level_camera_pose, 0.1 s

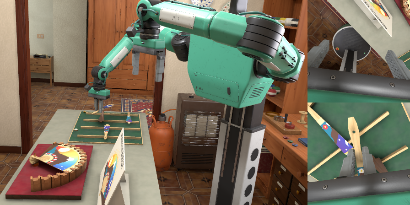R -266 555 1720, -1 100 1, -92 -1 39, 15. L -9 212 1083, 0 100 0, -67 0 75, 110. Base. Camera 672, 2 27 96, 100 -7 0
R434639680499600501408499539015 L498553521500600500433500575110 B500500500

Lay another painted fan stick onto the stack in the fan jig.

R429639665499600500418499558000
